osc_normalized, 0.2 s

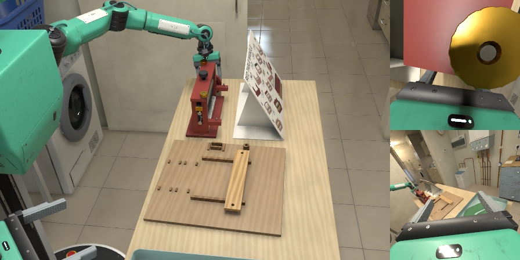R 430 -424 446, 69 71 -16, 70 -70 -11, 110. L 516 722 73, 13 -22 -97, -99 2 -14, 78. Base. Camera 736 -847 984, -15 79 -60, 99 14 -7

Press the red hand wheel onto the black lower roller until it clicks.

[0.000, 0.000, 0.000, 0.000, 0.000, 0.000, -1.00, 0.002, -0.017, 0.003, 0.000, 0.000, 0.000, -0.42, 0.000, 0.000, 0.000]
